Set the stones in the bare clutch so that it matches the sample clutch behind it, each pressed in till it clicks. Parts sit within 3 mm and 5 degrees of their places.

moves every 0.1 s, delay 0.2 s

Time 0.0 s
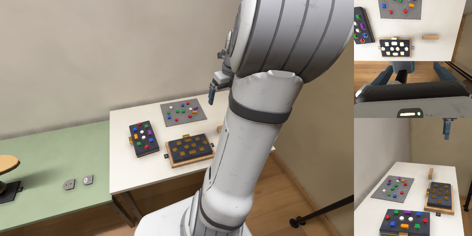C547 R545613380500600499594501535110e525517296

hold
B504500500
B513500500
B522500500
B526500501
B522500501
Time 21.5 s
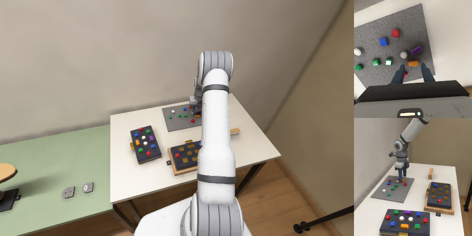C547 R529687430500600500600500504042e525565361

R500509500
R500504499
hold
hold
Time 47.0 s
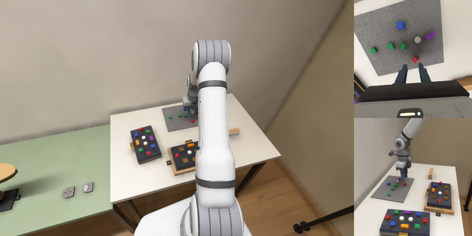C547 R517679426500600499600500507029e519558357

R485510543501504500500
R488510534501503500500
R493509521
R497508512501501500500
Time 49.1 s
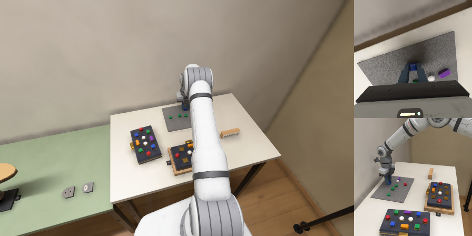C547 R510692447500600500600500501019e515582369

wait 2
R500491500
R500481498
R500476489500499500500
R499477477500498500500
R498480462500497500500
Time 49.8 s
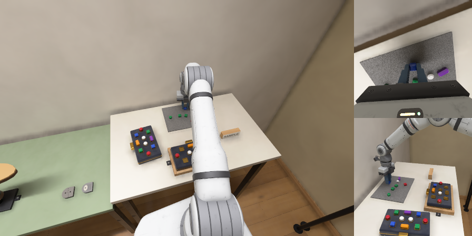C547 R510686446500600500600500502018e515577366

R498482451500496500500
R498485444499496500500
R498488442499496500500
R498491442499496500500
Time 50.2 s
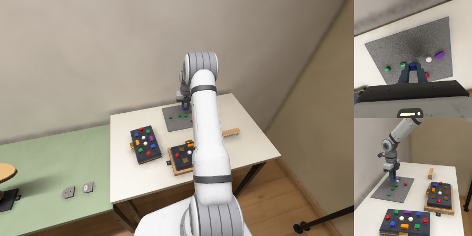C547 R509678428500600501600500507018e514558357

R498492442499496500500
R498493442499496500500
R498495442500496500500
R498496442500496500500
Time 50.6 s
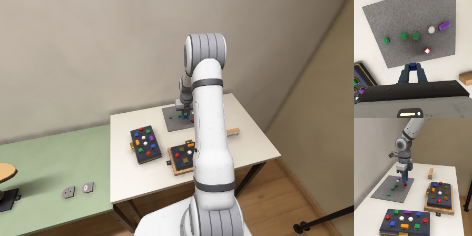C547 R509675404500600500599500513018e514544345

R498497441499496500500
R498498441499496500500
R497499442499496500500
R497501444500496500500
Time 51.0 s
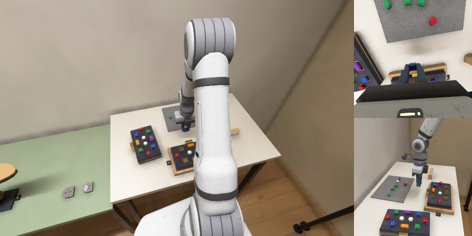C547 R508674383500600500598500517018e513534333

R498503446500496500500
R499505452499497500500
R499507460499497500500
R499508472
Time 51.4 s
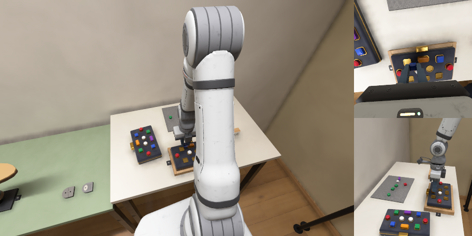C547 R507674358500600500597500523018e512528325

R499508482
R499507491500499500500
R500505497
hold
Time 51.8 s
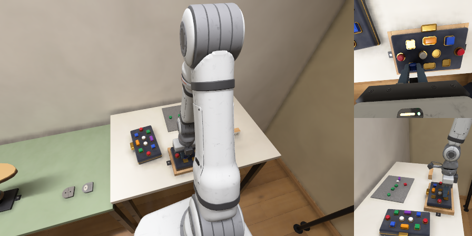C547 R507677349500600500597500525018e511529325

R500500500
hold
R500500500
hold
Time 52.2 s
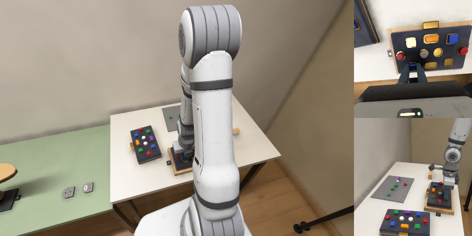C547 R507678349500600500597500526018e511529326

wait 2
R501503499
R502505498
R501506498500499501500
R500505499
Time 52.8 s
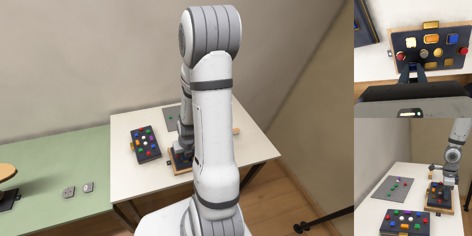C547 R507679349500600500597500526018e511530327

R500506500500500500500
R500507500
R500508501
R500509501
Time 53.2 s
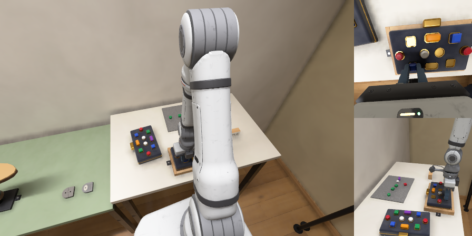C547 R507681349500600500596500526018e511531329

hold
hold
R500506501
R500502501
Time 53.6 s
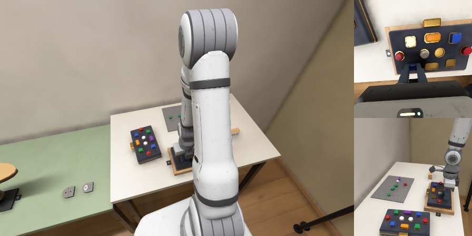C547 R507681349500600500596500526018e511531329

R500500501
R500499501
hold
hold
R500499500500500500510
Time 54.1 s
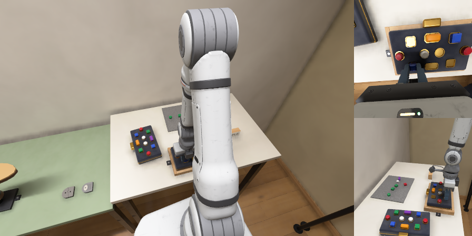C547 R507681349500600500597500526018e511531328

R500499500500500500508
hold
hold
R500499500
R500494500
